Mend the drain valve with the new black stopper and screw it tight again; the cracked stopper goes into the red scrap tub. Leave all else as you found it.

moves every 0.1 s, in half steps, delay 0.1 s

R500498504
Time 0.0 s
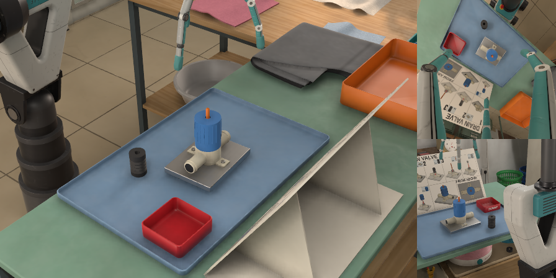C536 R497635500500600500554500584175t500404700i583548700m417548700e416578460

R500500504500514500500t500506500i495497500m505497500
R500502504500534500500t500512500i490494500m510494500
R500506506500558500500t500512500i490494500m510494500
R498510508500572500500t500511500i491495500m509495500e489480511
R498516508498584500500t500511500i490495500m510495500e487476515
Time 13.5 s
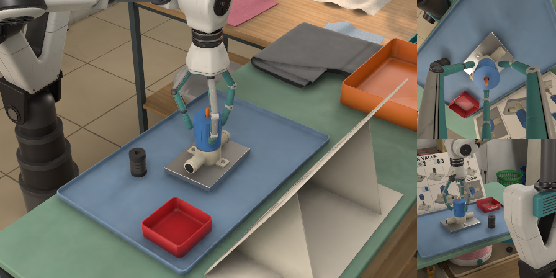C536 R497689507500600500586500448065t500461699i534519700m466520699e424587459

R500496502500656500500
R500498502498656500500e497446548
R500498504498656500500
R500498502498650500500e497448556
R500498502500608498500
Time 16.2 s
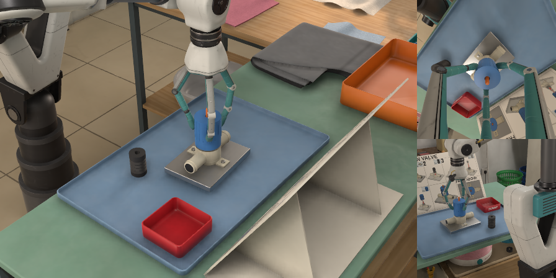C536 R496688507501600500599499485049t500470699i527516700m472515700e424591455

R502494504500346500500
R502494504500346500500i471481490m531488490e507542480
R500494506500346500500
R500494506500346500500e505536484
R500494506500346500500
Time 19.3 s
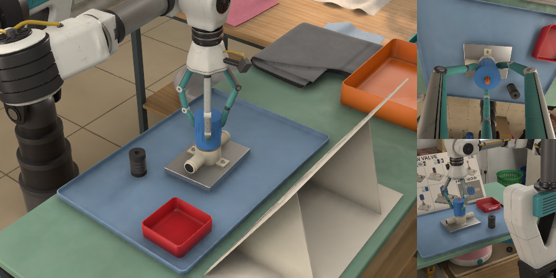C536 R497688507500600500413500451049t500470699i528516700m473516699e428615447

R496494502500510500500t500499500i500501500m499500500
R498494502500512500500t500499500i501501500m499501500
R498496502500524500500t500499500i501501500m498501500
R498498502500540500500t500499500i501501500m498501500
R500500504498574500500t500495500i504503500m495503500
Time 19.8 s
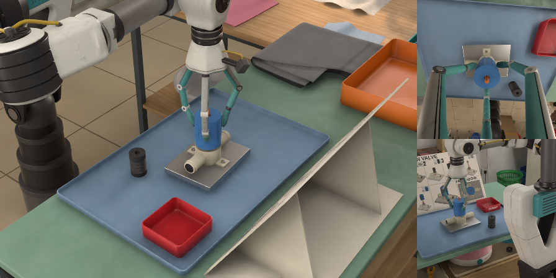C536 R497687507500600500407500463055t500467699i530517700m471517700e428615447

R500502504498608500500t500494500e498480504
R500500504500632500500
R500498504500642500500
R498498502500646500500e496476504
R500498502500646500500
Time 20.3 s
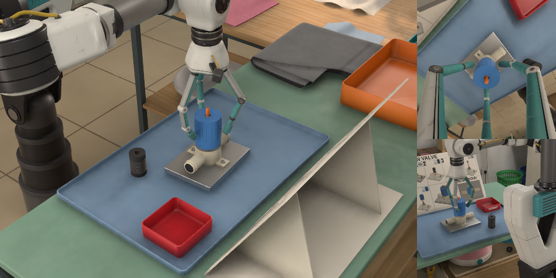C536 R497688507500600500411500546065t500461699i534520700m467520700e427611448

R500498504500646500500i500499500e496470508
R500498504500646500500
R500498502500646500500e495468510
R500498502500646500500
R500498502500646500500e493468510
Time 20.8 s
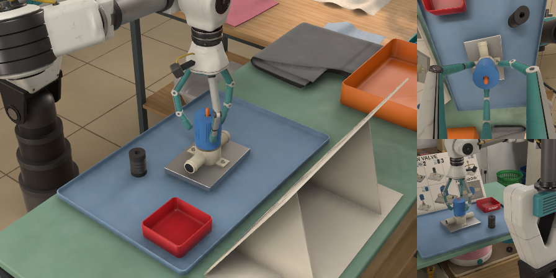C536 R497688507500600500493500600065t500461699i534519700m467520700e426604449

R500498504500646500500
R498498504500646500500e497464516
R500496504498646500500
R500496502500646500500
R500498502500648500500e493464516
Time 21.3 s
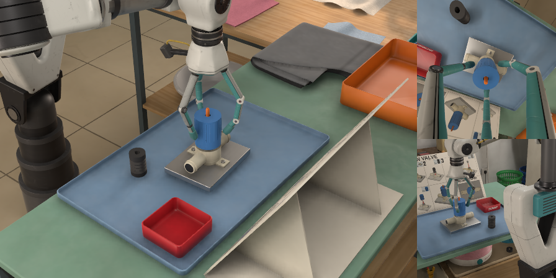C536 R497688508500600500587500549065t500461699i534519700m467520700e426597453

R500498502500648498500
R498498502500646500500e493458522
R498498504500646500500
R498498502500646500500e494456528
R500498502500646500500
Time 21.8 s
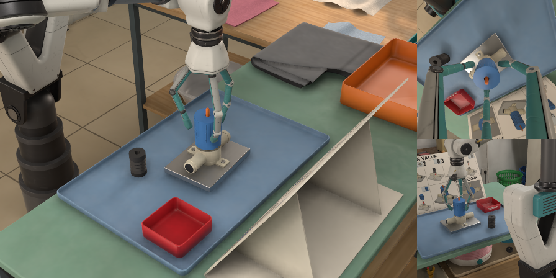C536 R497688507500600500587500450065t500461699i534519700m467520700e424589457

R500496502498646500500e496452536
R500498504500646500500
R500498502500646498500e495452542
R500498502500646498500
R498496502500638500500
